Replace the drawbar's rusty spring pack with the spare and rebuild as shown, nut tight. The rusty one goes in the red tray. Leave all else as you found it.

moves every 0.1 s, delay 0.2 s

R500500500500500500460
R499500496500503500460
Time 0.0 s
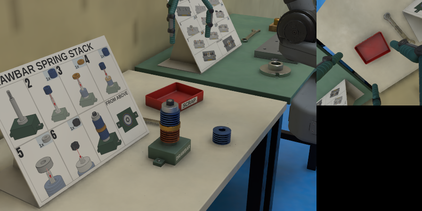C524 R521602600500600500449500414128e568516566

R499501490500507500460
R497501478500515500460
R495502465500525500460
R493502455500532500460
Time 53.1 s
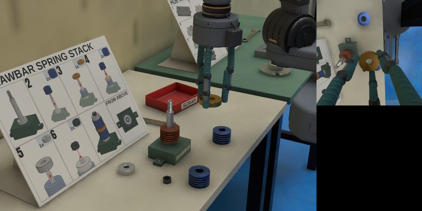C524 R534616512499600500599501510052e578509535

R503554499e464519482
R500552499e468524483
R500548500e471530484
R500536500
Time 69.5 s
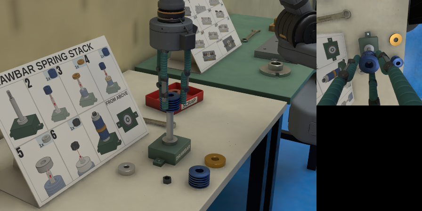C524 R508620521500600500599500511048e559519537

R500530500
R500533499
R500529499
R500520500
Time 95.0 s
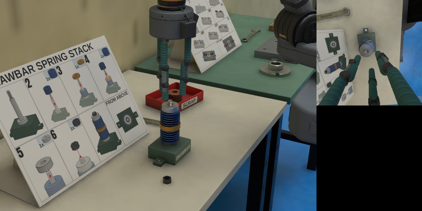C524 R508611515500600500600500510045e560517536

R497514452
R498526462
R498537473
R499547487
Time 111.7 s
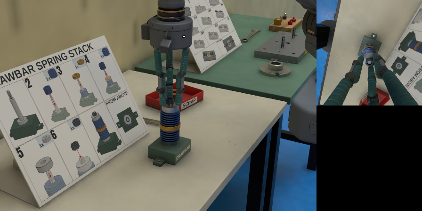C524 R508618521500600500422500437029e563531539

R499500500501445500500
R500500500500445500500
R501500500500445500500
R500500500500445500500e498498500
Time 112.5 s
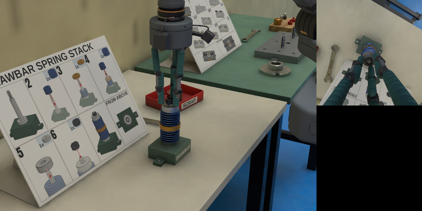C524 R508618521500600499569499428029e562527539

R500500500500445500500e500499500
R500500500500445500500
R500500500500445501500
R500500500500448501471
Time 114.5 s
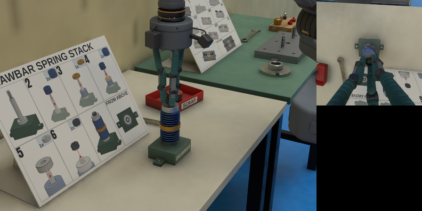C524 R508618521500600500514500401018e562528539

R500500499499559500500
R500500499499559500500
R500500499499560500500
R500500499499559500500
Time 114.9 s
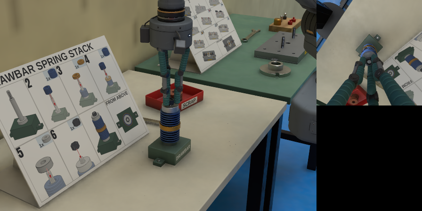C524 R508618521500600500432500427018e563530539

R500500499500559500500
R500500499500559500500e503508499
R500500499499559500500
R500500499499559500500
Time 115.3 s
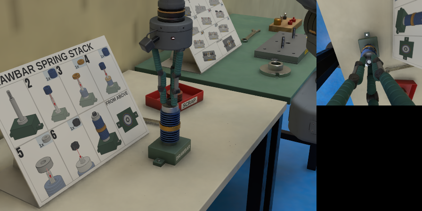C524 R508618521500600500400500507018e563532539

R500500499499559500500
R500500499499559500500
R500500499499559500500e502510499
R500500499499556500511
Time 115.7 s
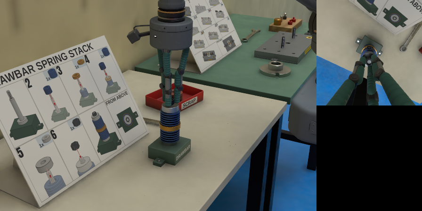C524 R508618521500600500442500581018e564535538

R500500499499536500500
R500500500500515499500
R500500501
R500500501500500500500
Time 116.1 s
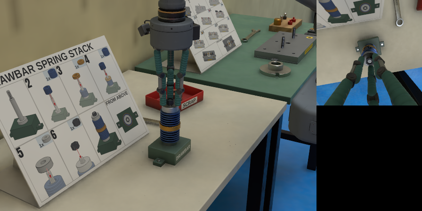C524 R508618521500600500503500600029e565538538

hold
hold
R500500500500477500500
R500501500500454500500
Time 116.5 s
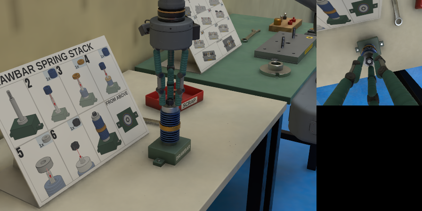C524 R508618521500600500504500600029e564538538

R500500500500445500500
R500500500500443500500e500496501
R499500500500443501500
R500500500500444500500
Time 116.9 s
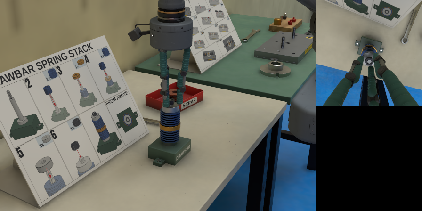C524 R508618521500600500443500582029e564536538

R500500500500444500500
R500500500500444501500
R501500500500444500500
R500499500500444500500
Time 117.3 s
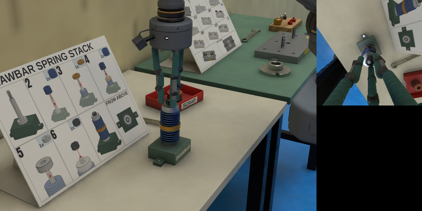C524 R508619521500600500401500513029e563533539

R499500500500444500500e498499500
R500500500500444501500
R501500500500444501500
R500500500501444500500
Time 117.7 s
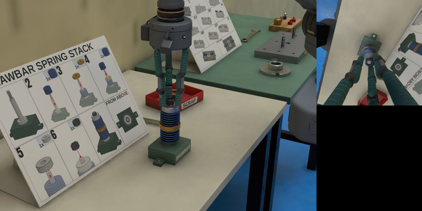C524 R508618521500600500424500435029e563531539

R499501500501444500500
R500500500500444500500
R501499500500444500500
R500500500500444500500e498498500
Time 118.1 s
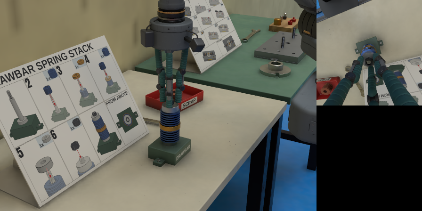C524 R508619521500600500498500400029e562529539

R499500500500443500500
R500500500501444500500
R500500500501444500500
R500500500500444500500
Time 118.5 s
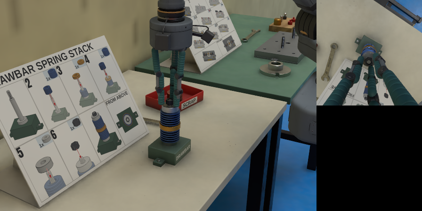C524 R508618521500600499573500431029e562527539

R500500500500444500500e500499500
R500500500500443501500
R500500500500444501500
R500500500501447500471
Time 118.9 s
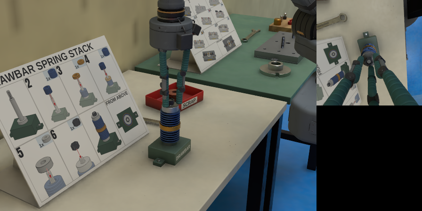C524 R508618521500600500600500508029e561526539

R500500500501466500500
R500500500500487500500
R501500500500501500500
R500500500500509500500
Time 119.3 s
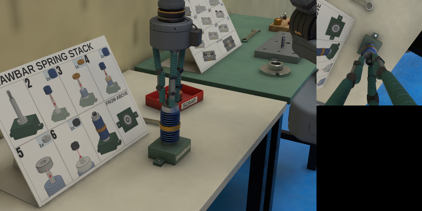C524 R508618521500600500576500565021e561524539

R500500499500527500500
R500500499500546500500
R500500499499555500500e502507500
R500500499499556499500
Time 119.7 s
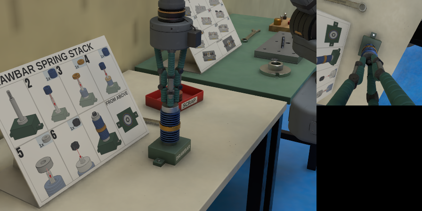C524 R508618521500600500591500542018e561524539

R500500499499555500500
R500500499499555500500
R500500499499556500500
R500500499499556500500
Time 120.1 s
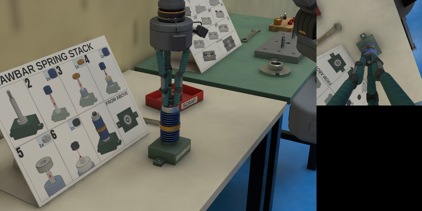C524 R508618521500600500592500461018e562526539

R500500499499556500500
R500500499499555500500e503505501
R500500499499555500500
R500500499499556500500
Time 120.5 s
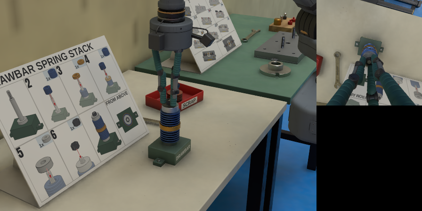C524 R508618521500600501533501406018e562527539

R500500499499556500500
R500500499499555500500e504507501
R500500499499555500500
R500500499499556500500
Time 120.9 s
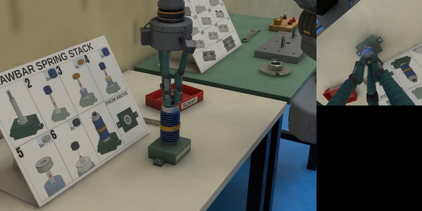C524 R508619521500600500453501412018e562529539

R500500499499556500500
R500500499499556500500
R500500499500555500500
R500500499500556500500e503508499
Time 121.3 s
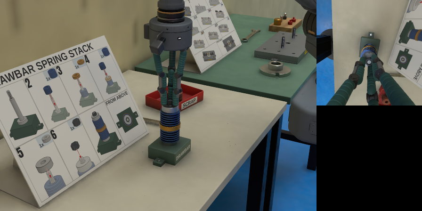C524 R508619521500600500403500475018e563532539

R500500499499556500500
R500500499499556500500
R500500499500555500500
R500500499500555500500
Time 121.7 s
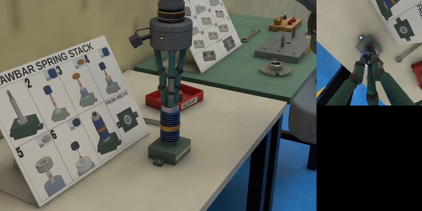C524 R508619521500600500416500555018e564534538

R500500499499556500500
R500500499499552500511e501509499
R500500499500533500500
R500500499500514500500
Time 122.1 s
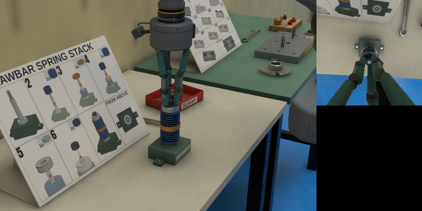C524 R508619521500600500483500599018e564536538

hold
hold
hold
hold
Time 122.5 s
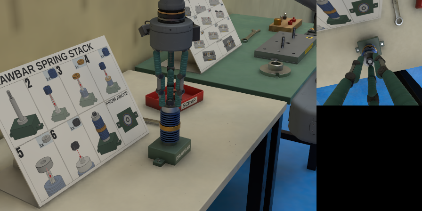C524 R508619521500600500505500600029e564538538

hold
hold
R500500500500475500500
R500500500500451500500
R500500500500441500500
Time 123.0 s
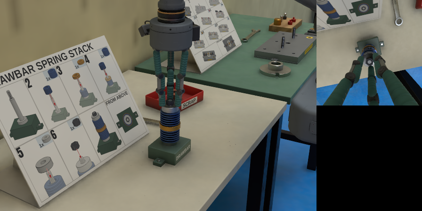C524 R508619521500600500500500600029e564538538

R500500500500441500500e499495501
R500499500500441501500
R501500500500441500500
R500500500500440500500
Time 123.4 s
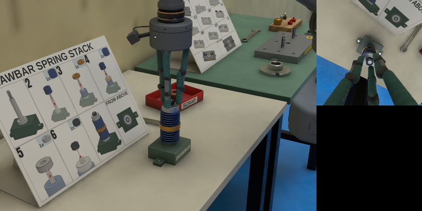C524 R508619521500600500424500565029e564535538

R499500500500440500500
R500500500500440501500e499497500
R500500500500441501500
R500500500500441500500
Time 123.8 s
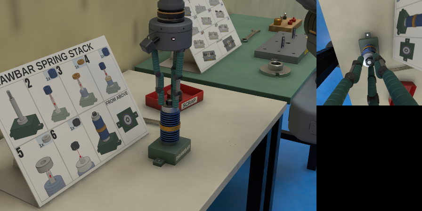C524 R508619521500600500402500482029e563532539

R500500500500441500500
R500500500501441500500
R500500500501441501500
R500500500500440500500e498499500
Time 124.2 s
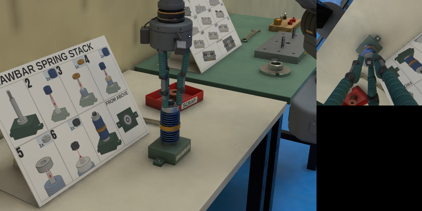C524 R508619521500600500451500413029e563530539

R500500500500441500500
R500500500500441500500
R500500500500441500500
R500500500500440500500
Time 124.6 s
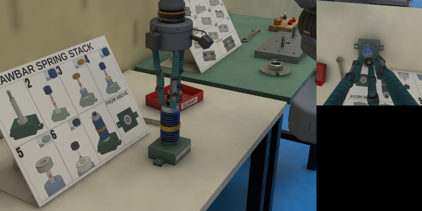C524 R508619521500600500537500407029e562529539

R500500500501441500500
R500500500501441500500
R500500500500441500500e499498500
R500500500500440500500
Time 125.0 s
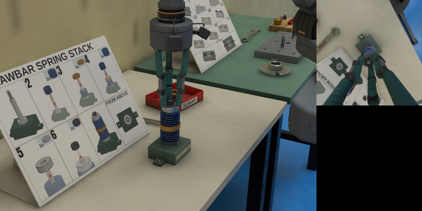C524 R508619521500600500595500469029e561526539

R500500500500445501471
R500500500500464500500
R500500500500486500500
R500500500500500500500
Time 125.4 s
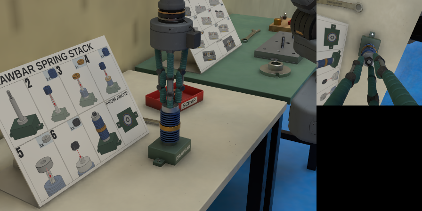C524 R508619521500600499587500549025e561525539

R500500499500510500500
R500500499500529500500e503503500
R500500499500547500500
R500500499500556500500
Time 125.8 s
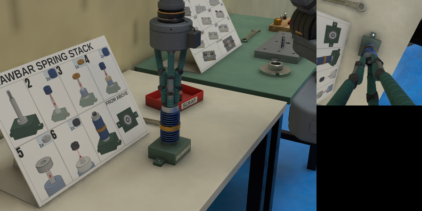C524 R508619521500600500590500544018e561525539

R500500499500558500500
R500499499500558500500e503504500
R500499499499558500500
R500500499499558500500
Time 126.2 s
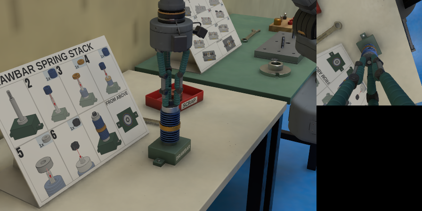C524 R508619521500600500593500464018e561526539

R500500499499557500500
R500500499499558500500e501506500
R500500499499558500500
R500500499499558500500
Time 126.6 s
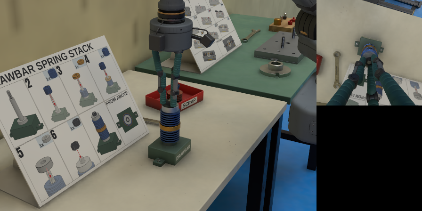C524 R508619521500600501534501406018e562528539

R500500499499558500500
R500499499499558500500
R500499499499558500500e504507501
R500500499499558500500
